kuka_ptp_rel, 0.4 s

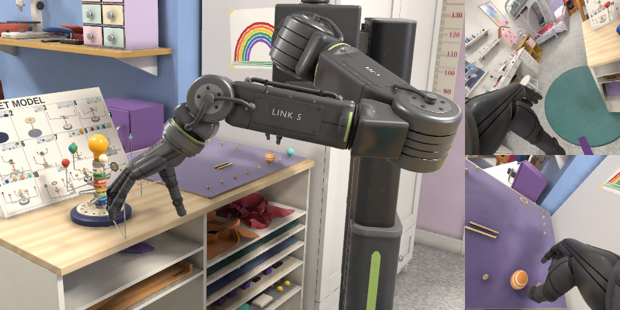R joints -44 1 59 135 29 -70 18, 155 -499 98, 3 2 -100, 57 -82 0, 31, tips 13 9 105, 12 69 105, 5 36 62, -9 33 56, -18 32 50. L joints 115 134 -113 134 66 -62 14, 285 471 217, 0 0 -100, -99 -17 0, 81, tips 13 10 103, 18 -89 104, 3 -90 105, -11 -90 102, -24 -88 86. Torso joints 809. Base. Camera 57 1223 525, 13 -95 -27, -99 -14 2

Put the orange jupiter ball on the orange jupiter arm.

R: PTP_REL {A1 -0.24, A2 -0.07, A3 0.25, A4 0.01, A5 0.34, A6 0.14, A7 -0.13}
R: GRIP(30.7)
L: PTP_REL {A1 -0.02, A2 0.06, A3 0.03, A4 0.01, A5 0.03, A6 0.01, A7 -0.05}
